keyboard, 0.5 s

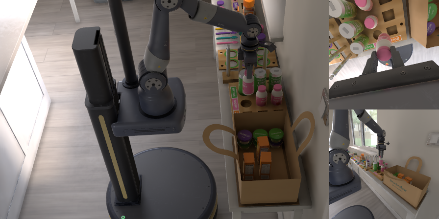R 208 1230 1366, -1 100 -1, -2 -1 -100, 32. Base. Camera 1468, -8 72 69, 99 11 0

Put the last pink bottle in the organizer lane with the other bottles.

> a2 f79 w29 x4
